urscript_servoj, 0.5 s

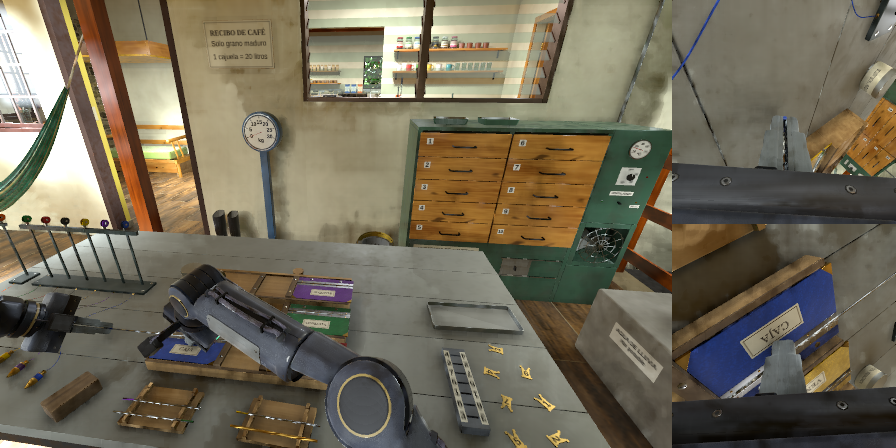R joints -41 74 38 32 -55 65 86, 546 324 43, 37 40 -84, 30 80 51, 0. L joints 42 44 -3 36 36 84 25, 583 545 33, 56 -49 -67, 74 -7 67, 2. Torso joints 282. Camera 65 5 531, 91 2 -41, 2 -100 0
servoj([-0.7075, 1.2959, 0.6598, 0.5613, -0.9565, 1.1377, 1.4923]) # right
rq_move(255) # right
servoj([0.7348, 0.7726, -0.0512, 0.6200, 0.6226, 1.4705, 0.4440]) # left
rq_move(251) # left
set_torso([0.282])

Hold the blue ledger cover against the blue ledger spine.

servoj([-0.7075, 1.2989, 0.6581, 0.5594, -0.9586, 1.1348, 1.4923]) # right
servoj([0.7243, 0.7449, -0.0512, 0.6736, 0.6207, 1.4442, 0.4362]) # left
rq_move(255) # left
